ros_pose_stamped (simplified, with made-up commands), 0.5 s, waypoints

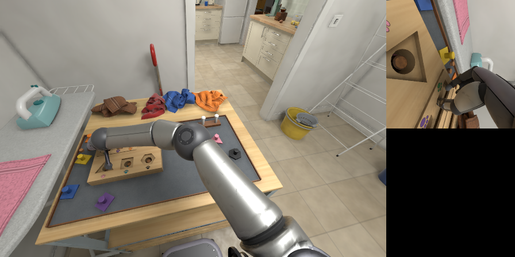R 556 274 903, 48 -9 -87, 24 97 3, 11, tips 13 23 105, 13 55 106, 6 36 59, -8 34 52. Base. Head -12 47. Camera 129 -17 1401, 67 -15 -73, -21 -98 0
pose: {position: {x: 0.5556, y: 0.2741, z: 0.9026}, orientation: {x: 0.122, y: 0.960, z: -0.016, w: 0.250}}
gripper: {position: 0.0106}
thumb: {thumb_x: 0.0130, thumb_y: 0.0227, thumb_z: 0.1046}
index: {index_x: 0.0133, index_y: 0.0554, index_z: 0.1055}
middle: {middle_x: 0.0057, middle_y: 0.0365, middle_z: 0.0590}
ring: {ring_x: -0.0081, ring_y: 0.0342, ring_z: 0.0524}
base: {forward: 0.0000, left: 0.0000, turn_left: 0.000}
head: {pan: -0.216, tilt: 0.816}

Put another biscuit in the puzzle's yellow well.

pose: {position: {x: 0.5551, y: 0.2736, z: 0.9122}, orientation: {x: 0.122, y: 0.960, z: -0.016, w: 0.250}}
gripper: {position: 0.0101}
thumb: {thumb_x: 0.0129, thumb_y: 0.0234, thumb_z: 0.1046}
index: {index_x: 0.0132, index_y: 0.0556, index_z: 0.1055}
middle: {middle_x: 0.0057, middle_y: 0.0360, middle_z: 0.0619}
ring: {ring_x: -0.0082, ring_y: 0.0341, ring_z: 0.0545}
base: {forward: -0.0001, left: 0.0001, turn_left: 0.000}
